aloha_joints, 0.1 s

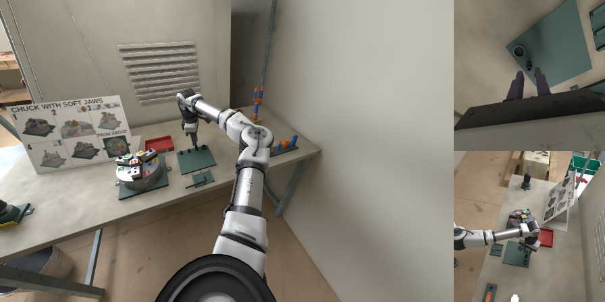R joints 30 96 -89 68 -85 93 -44, 872 48 71, 1 0 -100, -99 12 -1, 24. Torso joints 609. Base. Camera 253 -13 547, 73 -12 -67, -16 -99 0
[0.522, 1.684, -1.555, 1.192, -1.480, 1.622, -0.775, 0.21, 0.609, 0.000, 0.000, 0.000]

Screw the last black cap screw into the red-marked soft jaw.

[0.525, 1.679, -1.555, 1.195, -1.481, 1.616, -0.774, 0.21, 0.609, 0.000, 0.000, 0.000]
